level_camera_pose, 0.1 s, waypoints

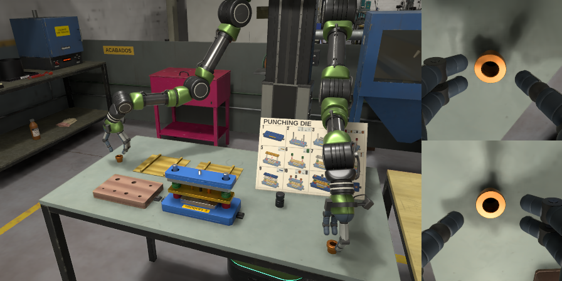R -437 599 1291, 4 100 -1, 96 -4 -27, 54, tips 0 -36 145, 12 35 147, -12 35 147. L 333 611 695, 0 100 5, -1 5 -100, 45, tips 0 31 145, 12 -31 146, -12 -31 147. Base. Camera 1540, -1 40 92, 100 2 0
R391650573504600499596496473054t500500500i500500500m500500500 L583653424500600505499505400045t500500500i500500500m500500500 B500500500

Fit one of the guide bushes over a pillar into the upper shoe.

R390650573504600499596496473054m500501500 L583657424500600505499505400033t500494500i500506500m500506500
